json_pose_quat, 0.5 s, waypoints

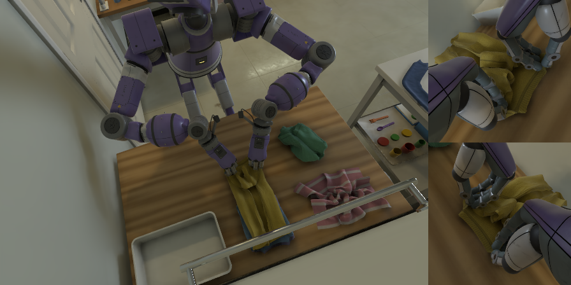R 499 -50 15, 3 2 -100, 89 45 4, 1, tips 16 42 121, 20 56 124, 4 60 123, -12 58 122. L 516 48 16, 3 -3 -100, -86 50 -4, 0, tips 17 -46 120, 20 -55 124, 4 -57 123, -13 -56 122. Base. Camera 873 -133 872, -50 6 -86, 32 94 -11
{"right": {"position": [0.499, -0.050, 0.015], "rotation": [0.009, 0.522, 0.853, 0.018], "gripper": 0.001, "thumb": [0.016, 0.042, 0.121], "index": [0.020, 0.056, 0.124], "middle": [0.004, 0.060, 0.123], "ring": [-0.012, 0.058, 0.122]}, "left": {"position": [0.516, 0.048, 0.016], "rotation": [0.007, -0.498, 0.867, -0.019], "gripper": 0.000, "thumb": [0.017, -0.046, 0.120], "index": [0.020, -0.055, 0.124], "middle": [0.004, -0.057, 0.123], "ring": [-0.013, -0.056, 0.122]}, "base": [0.000, 0.000, 0.000]}

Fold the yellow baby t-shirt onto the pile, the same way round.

{"right": {"position": [0.500, -0.050, 0.010], "rotation": [0.007, 0.522, 0.853, 0.016], "gripper": 0.000, "thumb": [0.018, 0.061, 0.114], "index": [0.020, 0.045, 0.120], "middle": [0.004, 0.055, 0.122], "ring": [-0.012, 0.057, 0.122]}, "left": {"position": [0.516, 0.049, 0.012], "rotation": [0.005, -0.498, 0.867, -0.015], "thumb": [0.017, -0.054, 0.117], "index": [0.021, -0.047, 0.121], "middle": [0.004, -0.052, 0.122], "ring": [-0.013, -0.053, 0.122]}}
